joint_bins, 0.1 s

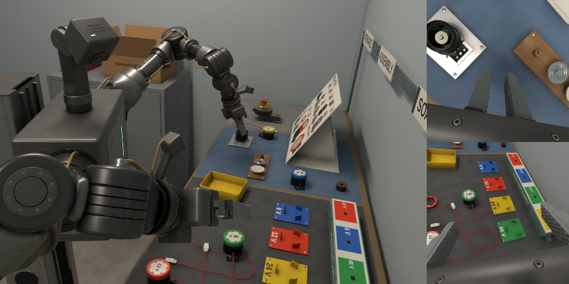R joints 73 105 -24 130 -57 41 -98, 349 -393 289, 58 61 -54, 81 -45 37, 110. L joints 130 49 -120 118 -75 1 -13, 532 370 97, 37 9 -92, 22 -98 0, 19. Torso joints 594. Base. Camera 301 -847 633, 9 90 -43, 100 -8 4

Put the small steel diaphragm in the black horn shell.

128 128 129 128 128 128 128 255 124 120 133 125 132 129 126 45 128 128 128 128
